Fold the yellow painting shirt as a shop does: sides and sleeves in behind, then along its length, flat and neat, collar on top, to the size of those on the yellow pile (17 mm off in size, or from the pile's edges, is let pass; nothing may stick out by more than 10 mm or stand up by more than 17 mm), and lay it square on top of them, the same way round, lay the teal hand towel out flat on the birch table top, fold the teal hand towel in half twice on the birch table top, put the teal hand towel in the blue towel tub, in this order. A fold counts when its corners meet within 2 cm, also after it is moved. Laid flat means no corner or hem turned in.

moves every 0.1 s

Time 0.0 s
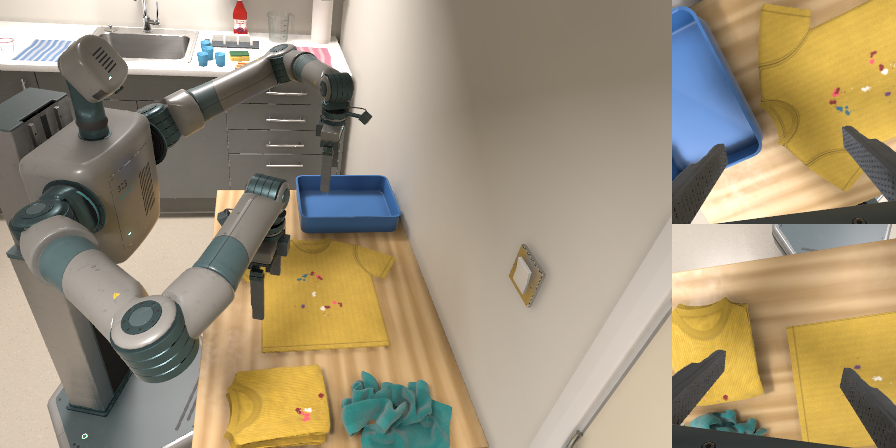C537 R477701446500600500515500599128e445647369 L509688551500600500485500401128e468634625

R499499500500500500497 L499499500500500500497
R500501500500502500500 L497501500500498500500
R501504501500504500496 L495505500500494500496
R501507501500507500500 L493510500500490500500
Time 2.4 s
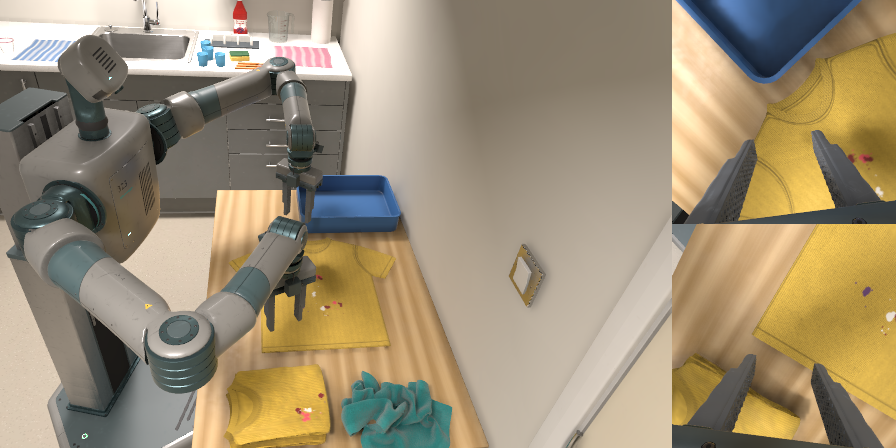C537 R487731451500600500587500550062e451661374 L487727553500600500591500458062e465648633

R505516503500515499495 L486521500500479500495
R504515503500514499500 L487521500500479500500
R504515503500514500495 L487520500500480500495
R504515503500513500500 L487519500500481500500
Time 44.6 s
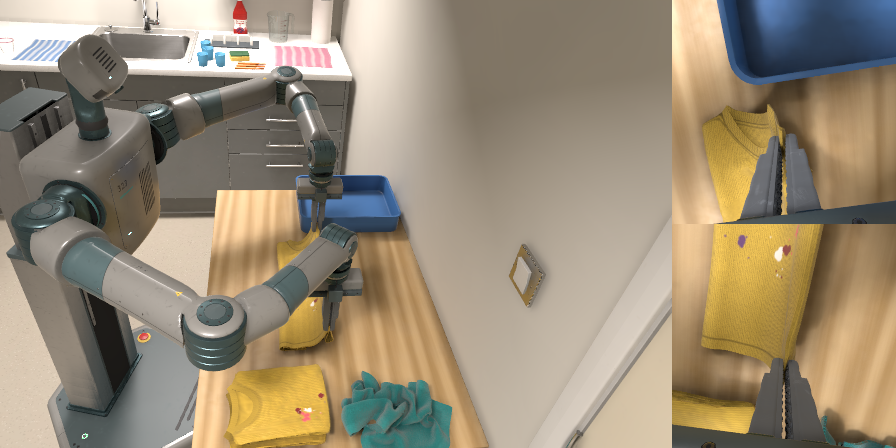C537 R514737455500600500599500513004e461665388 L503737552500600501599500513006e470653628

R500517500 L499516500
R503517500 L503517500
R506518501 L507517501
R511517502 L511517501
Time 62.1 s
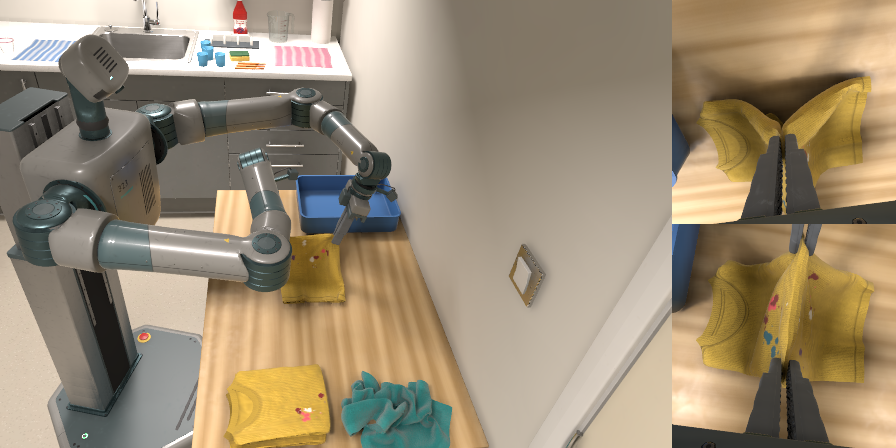C537 R481726525531595503512500401007e476668440 L517726529470595496512500401005e487657600

R495473523 L495475523
R495474521 L496475522
R496475520e498474521 L496475520
R496475519e497467518 L495475520
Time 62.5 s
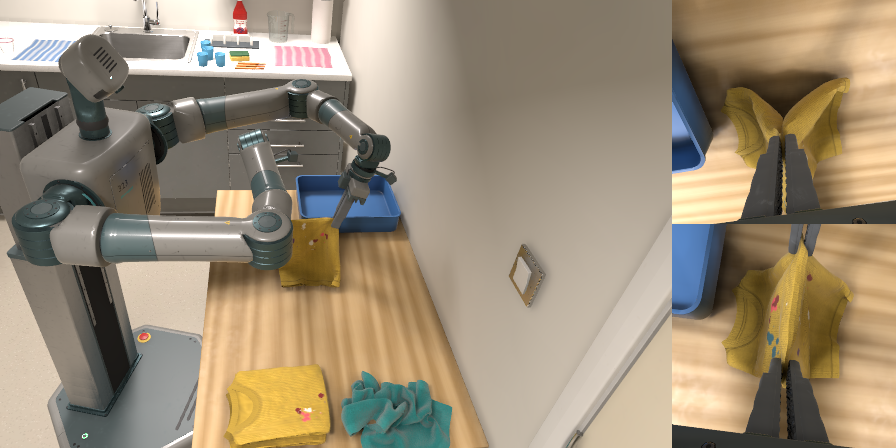C537 R480718533531595503512500401007e476661448 L516718537470595496512500401005e484653607

R496475520e496467519 L495475519
R495475519e496477518 L495475519
R496475517 L496475516
R497476512 L497476512
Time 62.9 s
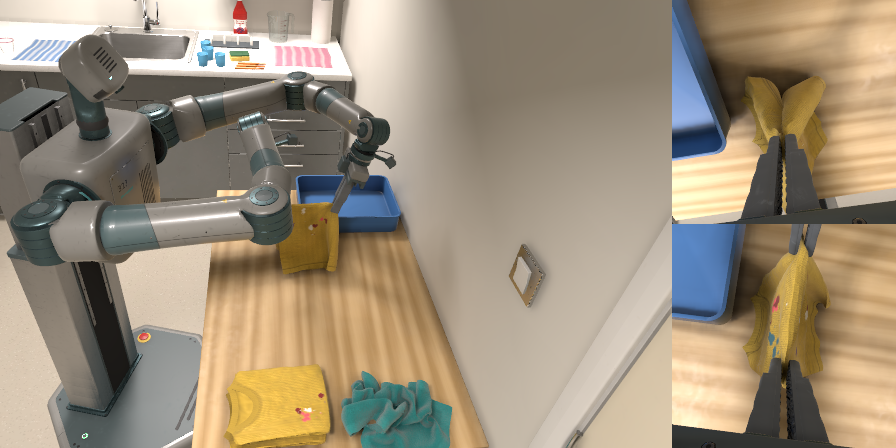C537 R479709540531595503512500401007e475651455 L515709544470595496512500401005e481649612

R498477508e496478507 L498476508
R498477504e495471502 L498477504
R498478501e495472500 L498478501
R498479500 L498479500
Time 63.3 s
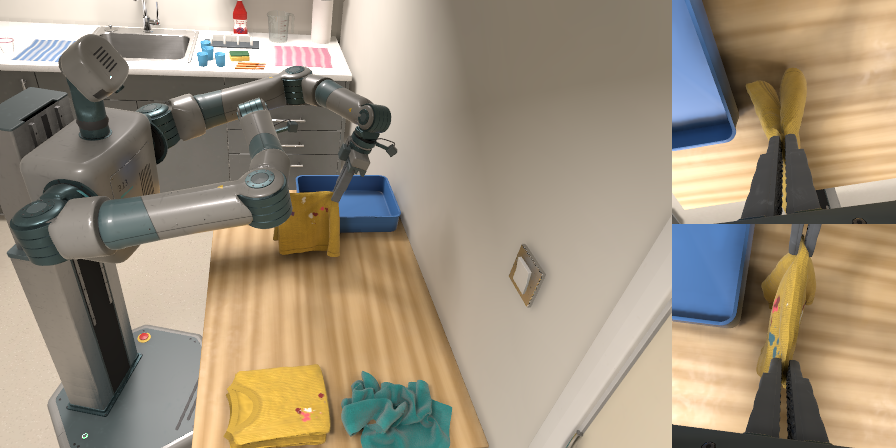C537 R479702542531595503512500401007e473642457 L514702546469595496511500401005e479645613

R499480499 L499479499
R499480499 L499480499e500487495
R499482499 L499482499e499486496
R499487499 L499487499e499489497
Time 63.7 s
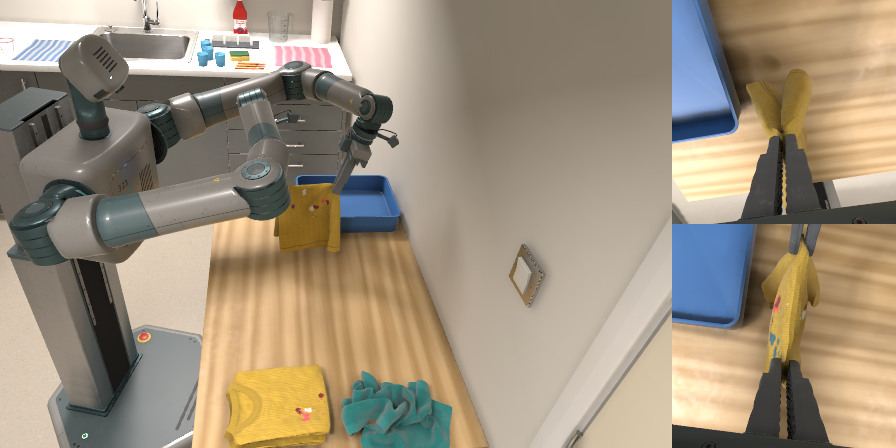C537 R479695542531595503512500401007e472637457 L514695546469595496511500401005e479641612

L498493499
R499497499
hold
hold
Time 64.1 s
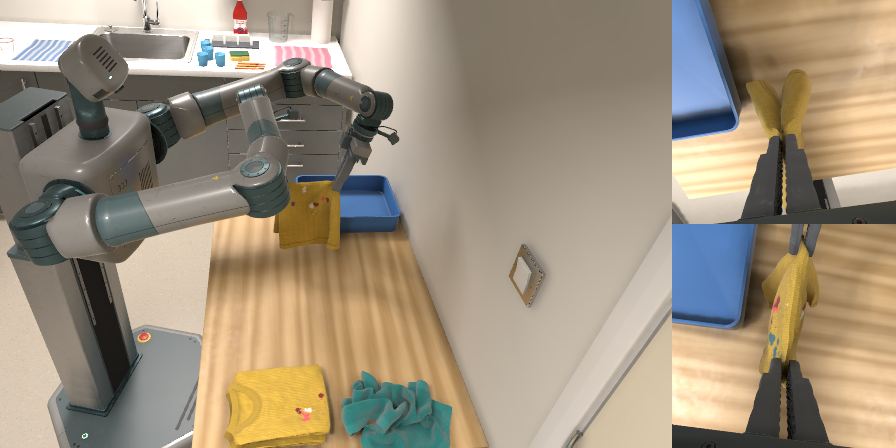C537 R479694542531595503512500401007e472637456 L514694546469595496511500401005e479640612

hold
hold
hold
hold
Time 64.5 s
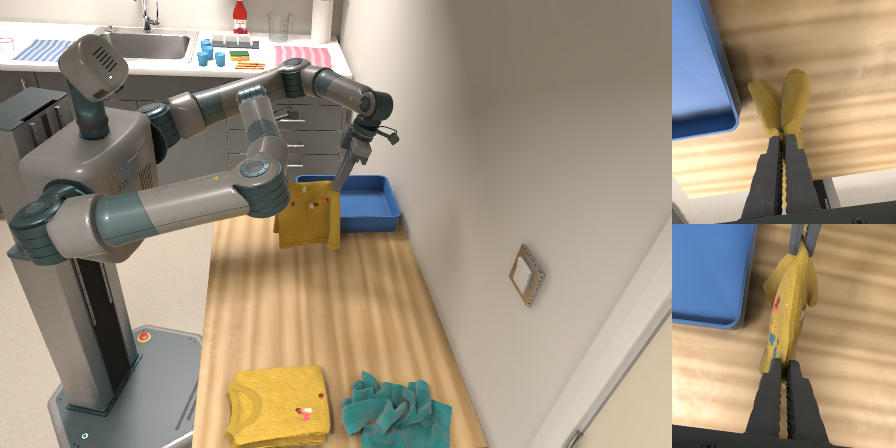C537 R479694542531595504512500401007e472636456 L514694546469595496511500401005e479640612

hold
hold
hold
hold
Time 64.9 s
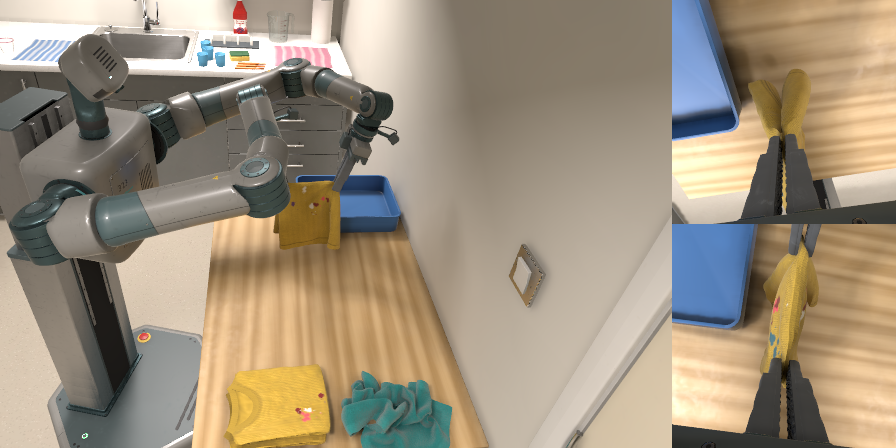C537 R479694542531595503512500401007e472637456 L514694546469595496511500401005e479640612

hold
hold
hold
hold
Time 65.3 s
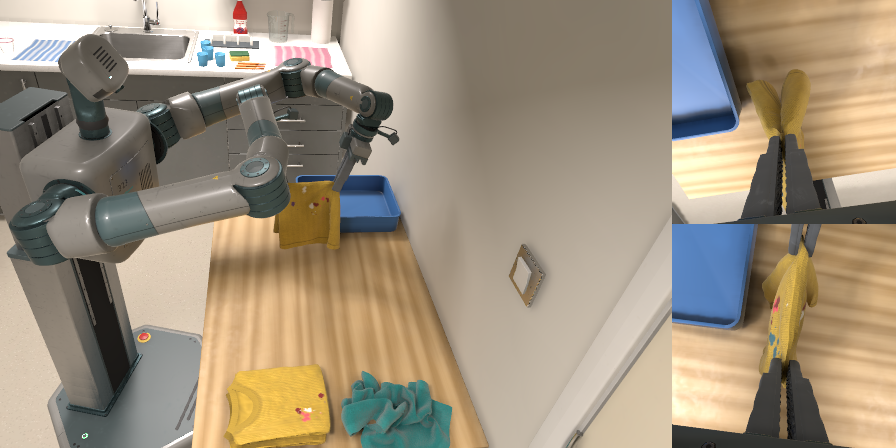C537 R479694542531595503512500401007e472637456 L514694546469595496511500401005e479640612

hold
hold
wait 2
R498497488500496500500 L498496492500496500500
R498494477500493500500 L498494485500493500500
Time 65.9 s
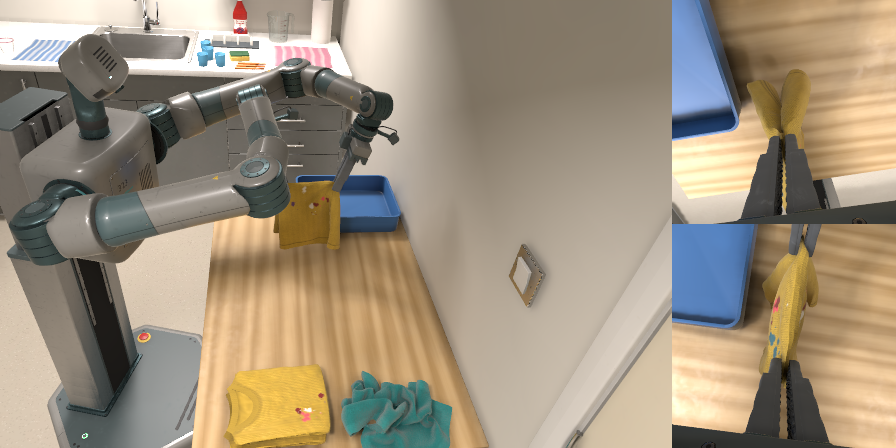C537 R479694542531595504513500401007e472637456 L514693546469595496512500401005e479639611

R498492468500491500500 L497492478500491500500
R498492465500491500500 L496492475500491500500
R497493465500491500500 L495492475500491500500
R497493465500491500500 L494493476500491500500
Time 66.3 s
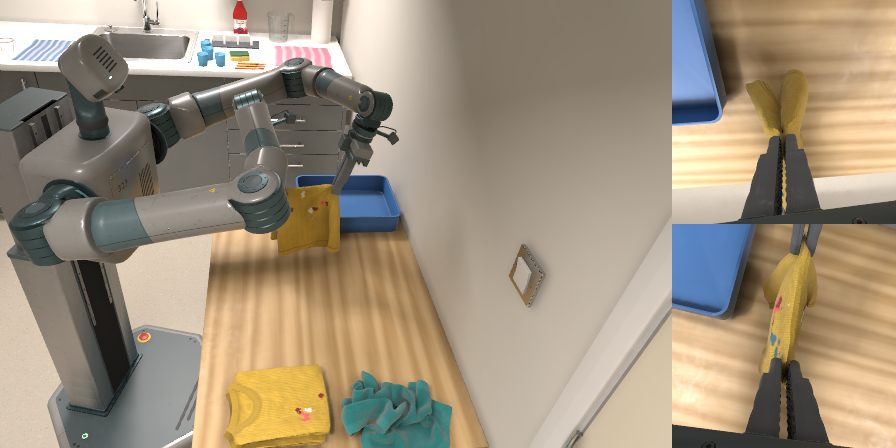C537 R478691530530595507523500403007e473637443 L513691538470595493523500403005e480638608

R497493464500491501500 L494493476499490500500
R497494463499491501500 L493493474499490500500
R497494462499491500500 L492493473499490500500
R496494462500491500500 L491493473500491500500e504492487
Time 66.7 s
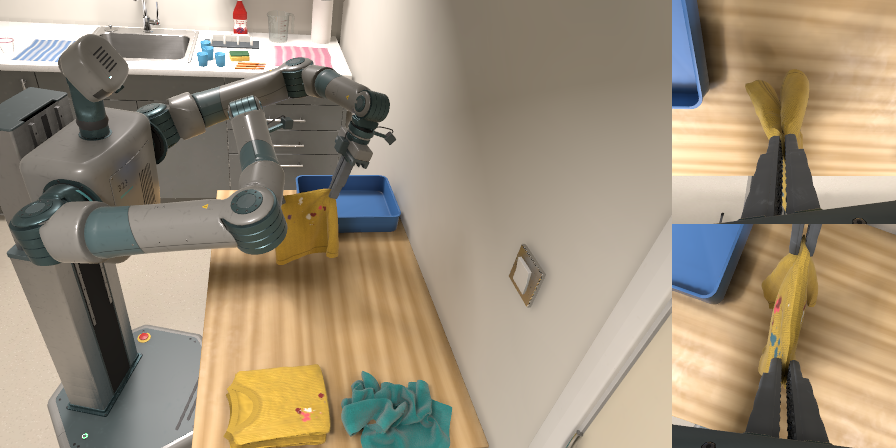C537 R477689518529595510534500406007e472637429 L511689530471595489534500406005e481637605

R496495462500491500500 L491494473500491500500
R496495461500490500500 L491495472500491500500
R497496460500490500500 L490496471500490500500
R496496460499490500500 L490496471500490500500
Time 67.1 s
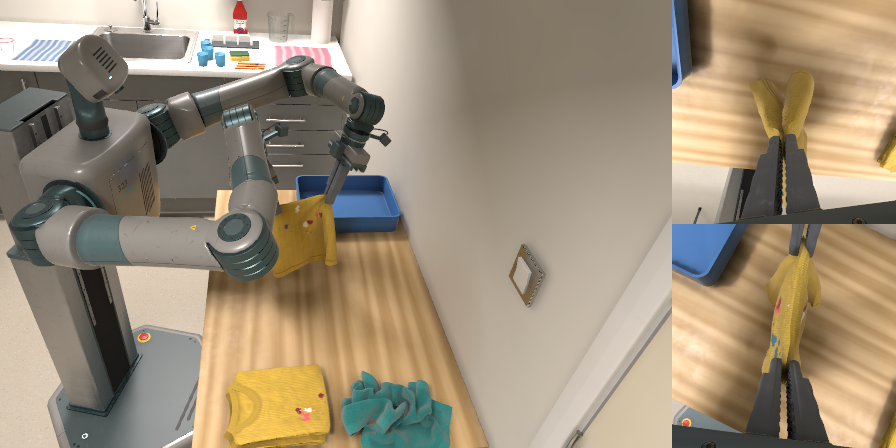C537 R476688505528595514545500410007e469640413 L508688520472595486544500410005e482634601

R496497459499489500500 L489496470500489500500
R495497458499488500500 L488496469499488500500
R496497456500487500500 L487496467499486500500
R495497454500487501500 L486497466499486500500e503491485
